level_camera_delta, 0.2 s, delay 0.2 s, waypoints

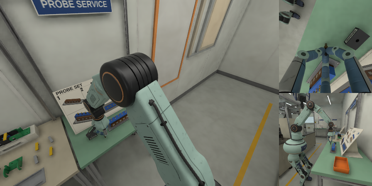R -217 620 392, 0 100 0, -64 0 77, 3, tips 0 -8 146, 9 5 145, -8 5 145. Base. Camera 1553, 0 62 79, 100 0 0

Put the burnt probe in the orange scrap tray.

R501476501500500500497t500504498i496497498m505497498 B500500500
